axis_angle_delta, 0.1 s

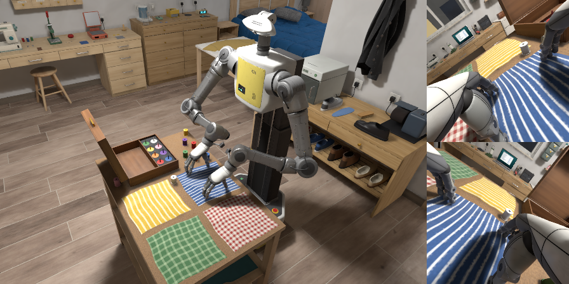R 464 52 24, 2 7 -100, 100 -4 2, 104, tips 9 -10 133, 25 112 135, 7 113 136, -11 113 131. L 471 225 23, 1 -7 -100, -100 4 -2, 104, tips 9 10 133, 25 -112 135, 7 -113 135, -11 -113 131. Base. Camera 1045 1047 1054, -45 -67 -59, -84 54 2

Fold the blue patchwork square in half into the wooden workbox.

right position: 0.1 -0.1 -0.7; thumb: 0.0 0.0 0.0; index: 0.0 0.0 0.0; middle: 0.0 0.0 0.0; ring: 0.0 0.0 0.0
left position: 0.0 0.0 -0.6; thumb: 0.0 -0.1 0.0; index: 0.0 0.0 0.0; middle: 0.0 0.0 -0.1; ring: 0.0 0.0 0.0
base: 0.0 0.0 0.0
